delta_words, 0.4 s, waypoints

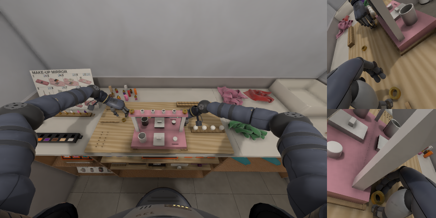R 115 625 420, -2 100 1, -97 -2 26, 30, tips 15 25 125, 24 69 126, 6 69 125, -10 40 66, -21 39 59. L -285 578 467, 2 100 1, -100 2 0, 44, tips 15 -18 124, 23 -76 125, 6 -77 125, -10 -40 66, -22 -39 60. Base. Head 0 48. Camera 1456, 0 74 67, 100 0 0

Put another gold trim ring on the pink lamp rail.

R down 1 close 23t501517496i499490498m500491498r500500495l501500496 L right 0 open 1t501500500i500500500m500500500r500500500l500500500
